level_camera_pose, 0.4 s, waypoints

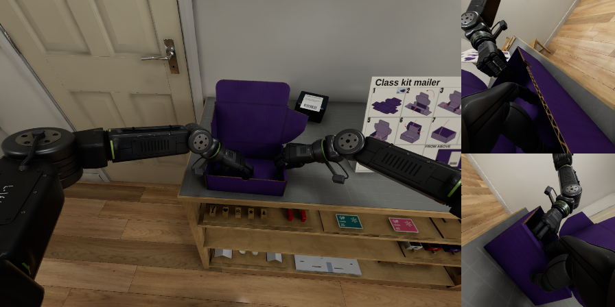R 165 484 409, -22 93 30, -96 -25 8, 4, tips 12 34 104, 20 50 104, 6 51 105, -9 37 47, -18 35 43. L 13 519 405, 4 98 19, -100 3 8, 81, tips 12 11 102, 18 -86 105, 5 -90 105, -9 -34 55, -18 -32 50. Base. Head 6 46. Camera 531, 0 72 70, 100 0 0
R541621352478593530404475508004t500500500i500500500m500500500r500500500l500500500 L503630351504598519400503508081t500500500i500500500m500500500r500500500l500500500 B500500500 E500500

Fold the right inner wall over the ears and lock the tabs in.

R541626352479593529403476508000t503519491i499493498m499492497l501500500 L503633351503598518400502508071t505496500i502511503
